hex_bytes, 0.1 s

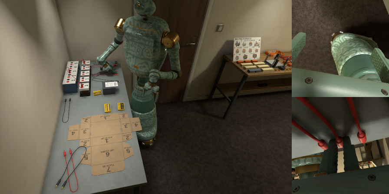R -273 1021 1635, 71 70 6, -9 0 100, 11. L 84 915 1099, -11 98 -16, -85 -1 53, 110. Base. Camera 1036, 4 64 77, 100 -6 0

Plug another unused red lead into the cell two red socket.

7AE81773D7EC8787EBFFF800800800800800800000800800800
